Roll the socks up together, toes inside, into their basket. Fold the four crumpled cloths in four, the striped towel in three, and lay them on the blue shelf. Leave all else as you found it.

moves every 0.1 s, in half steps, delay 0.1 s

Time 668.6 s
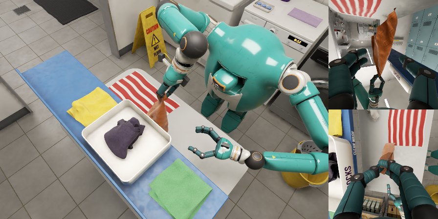C556 R502645365467594504564519574000t500494645i512498643m488505648e506609432 L538694343409510540460500408074t500546646i512455647m488455647e665680320

L496504504
L494506505
L494504505
L494504505
L495504507
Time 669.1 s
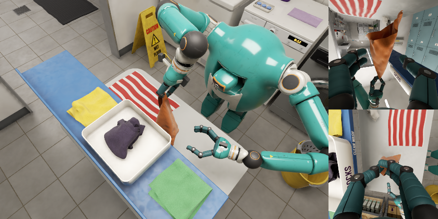C556 R502645365467594504564519574000t500494645i512498643m488505648e506609432 L537695344409510540460500408074t500546646i512455647m488455647e664681320

L494506505
L496506504
L496504504
hold
L498500500
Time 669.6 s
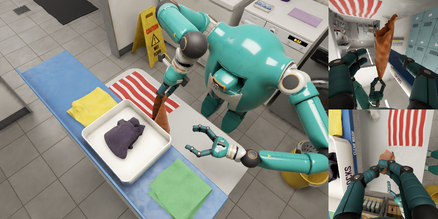C556 R502645365467594504564519574000t500494645i512498643m488505648e506609432 L536697346409510540460500408074t500546646i512455647m488455647e663682320

hold
hold
L502502500
L504508498
L508516497
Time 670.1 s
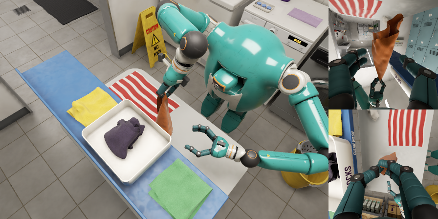C556 R502645365467594504564519574000t500494645i512498643m488505648e506609432 L535697346409510540460500408074t500546646i512455647m488455647e663683320

L510520495
L510518495
L510518495
L510518495
hold
